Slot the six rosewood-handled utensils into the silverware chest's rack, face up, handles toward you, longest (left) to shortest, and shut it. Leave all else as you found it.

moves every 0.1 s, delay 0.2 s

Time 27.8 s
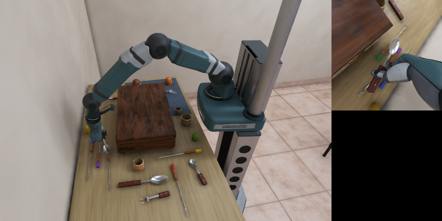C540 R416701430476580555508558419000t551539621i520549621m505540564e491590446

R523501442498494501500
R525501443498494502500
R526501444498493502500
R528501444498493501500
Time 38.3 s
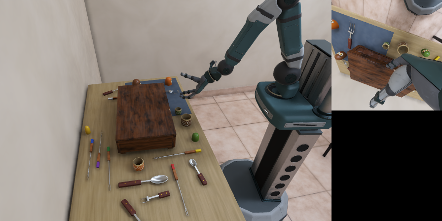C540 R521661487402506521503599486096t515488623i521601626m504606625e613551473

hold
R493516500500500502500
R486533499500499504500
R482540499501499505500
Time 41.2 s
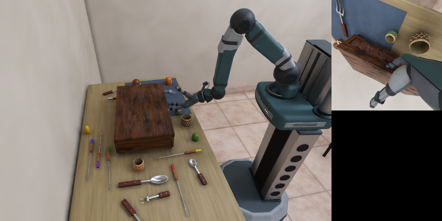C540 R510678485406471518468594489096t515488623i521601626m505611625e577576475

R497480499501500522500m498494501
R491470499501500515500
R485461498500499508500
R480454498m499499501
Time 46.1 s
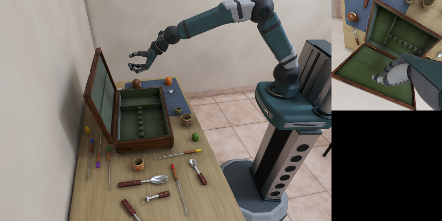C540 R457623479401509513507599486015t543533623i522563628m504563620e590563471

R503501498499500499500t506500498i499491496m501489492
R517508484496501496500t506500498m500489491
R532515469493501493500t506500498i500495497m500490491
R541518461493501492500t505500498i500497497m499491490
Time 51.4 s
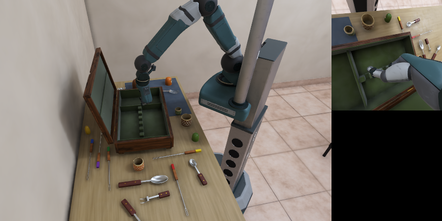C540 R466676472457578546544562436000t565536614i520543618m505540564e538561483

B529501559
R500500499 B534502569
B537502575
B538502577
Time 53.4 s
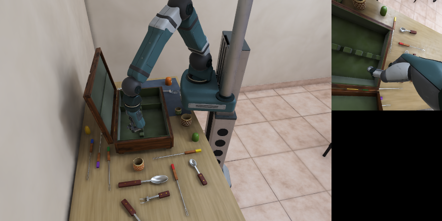C540 R456676421439578517571562468000t565536614i520543618m505540564e512561468

R523523441500488500500
R523523441500488500500
R524522443499489500500
R524522442499489500500
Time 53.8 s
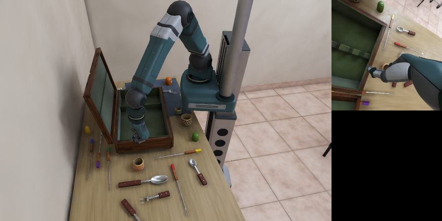C540 R462683404438578510575562477000t565536614i520543618m505540564e511567458

R524522441499490500500
R523522442499490500500
R520519449499492500500
R517516458499494500500
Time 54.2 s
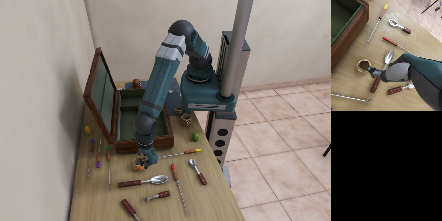C540 R472692379437578500577562488000t565536614i520543618m505540564e513580442

R512511471499496500500
R507506483499497500500
R503502493
R501501498
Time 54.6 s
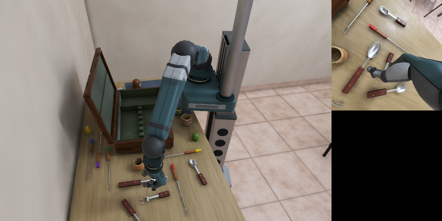C540 R479699361437578494578562495000t565536614i520543618m505540564e516593432

hold
hold
R515508499500497500500t501499500
R529517497500495500500
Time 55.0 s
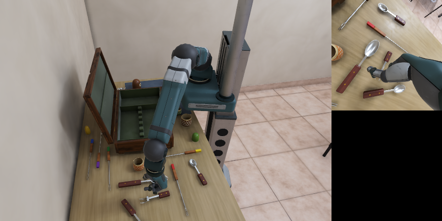C540 R480700359437578493578562496000t565536614i520543618m505540564e516595431

R535521496500494500500
R532521496500495500500t501499500
R525521498500496500500
R517520499500497500500
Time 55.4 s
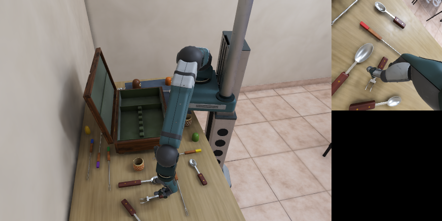C540 R491707357438578488578562502000t566535614i520543618m505540564e521596429

R509518499500498500500t501499500
R503516500
R501510500
Rt501499500
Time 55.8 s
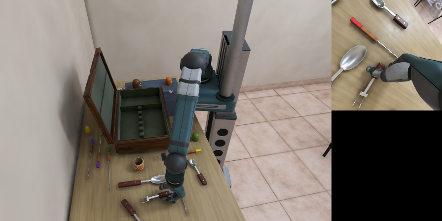C540 R497715356439578486578562504000t567534614i520543618m505540564e524600426

Ri500504502
Rt501499500i500506504
Rt491496504
Rt491495504
Rt490504503
Rt490510502i501504501
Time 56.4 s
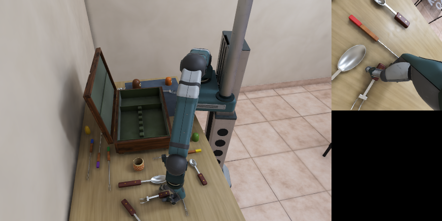C540 R497716356439578486578562505000t567532615i520541617m505540564e524602425

Rt490511502i501503501
Rt490511501
Rt490511500i501504501
Rt490511500i500504501
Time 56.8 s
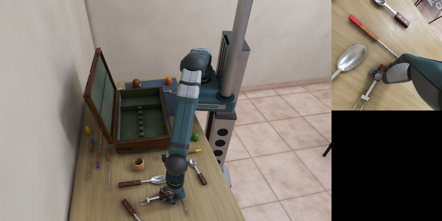C540 R497716356439578486578562504000t555536619i520542617m505540564e524602425

hold
Rt492508500i500504502
Rt492507501i500503502
Ri500501501
hold
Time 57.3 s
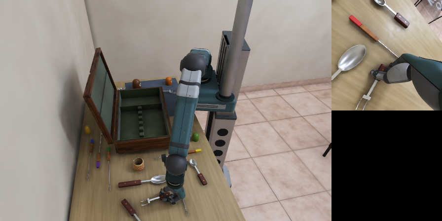C540 R497716356439578486578562505000t553537620i520543617m505540564e524602425

R500501500
R499491500
R499479500
R500466501i500497498
R500462501i500495498
R500475500
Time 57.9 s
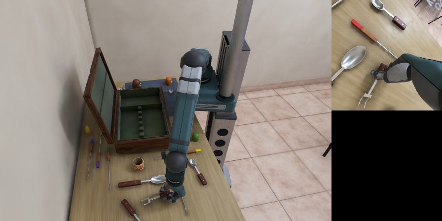C540 R497710356439578486578562505000t552539620i520548620m505540564e524599427

R500491500
Ri500494496
hold
R499498504
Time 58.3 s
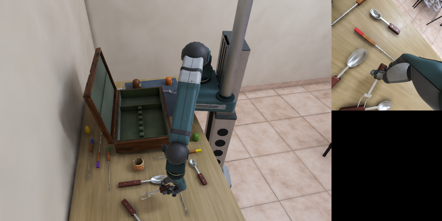C540 R497702356439578486578562505000t552538620i521547620m505540564e525592430

R495491523
R491483545
R489479557501501500500
R489479558
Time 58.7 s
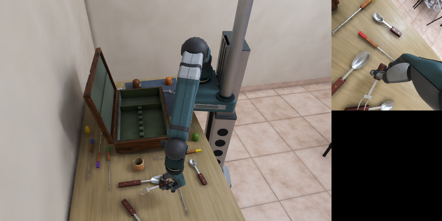C540 R496699363438578486578563505000t553538620i521546619m505540564e525589432

R488481557502501500500
R487482557
R486484558502500500500
R485487559
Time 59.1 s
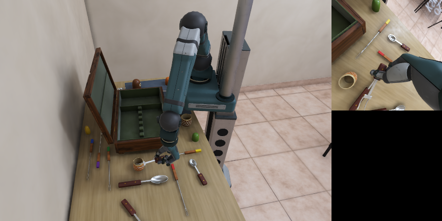C540 R491690387438577487578563504000t553538620i521546618m505540564e523571446

R485490559503500500500
R484492560503499499500
R484496559
R484500560502500499500
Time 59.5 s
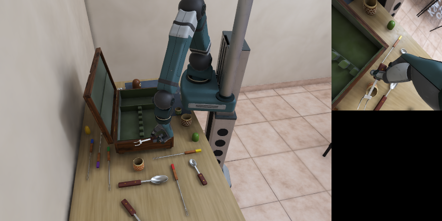C540 R485685412438578489578563506000t553538620i521546618m505540564e523560462

R485503560502501499500
R485506560502502499500
R486508560502503499500
R487509560502505499500
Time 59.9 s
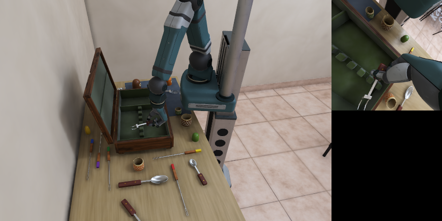C540 R479686438438578490578562508000t553538620i521546618m505540564e522554475

R489510559501507499500
R491510558501509499500
R492509552501509499500
R493507544501509499500
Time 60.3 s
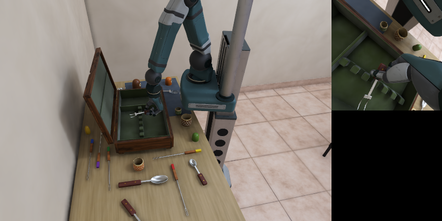C540 R475689463439579496579561503000t553538620i521546618m505540564e518553484

R496505530501507499500
R497503518500504500500
R498501508500502500500
hold
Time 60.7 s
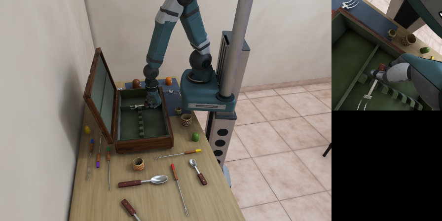C540 R473692480440580504580560495000t553538620i521546618m505540564e515553490

hold
hold
R498514500500501500500
R497527499
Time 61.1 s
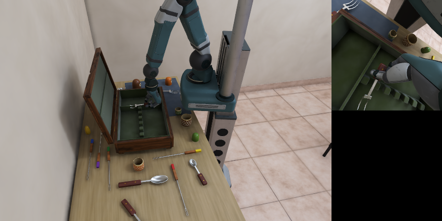C540 R472692481440580504580560494000t553538620i521546618m505540564e514553491

R496529499500501500500
R498524499
R501520500
R501516500
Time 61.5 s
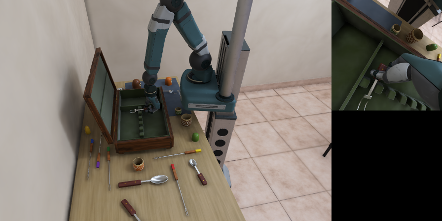C540 R471702481440580505580560493000t553538620i521546618m505540564e504558487

R500509500
hold
hold
Rt506490499i499499500
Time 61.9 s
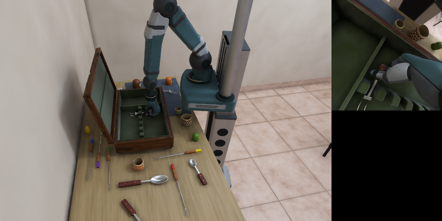C540 R471708481440580505579560493000t553537620i521544617m505540564e498562484

Rt507489499
Rt506489499
Rt506490498
Rt507496497
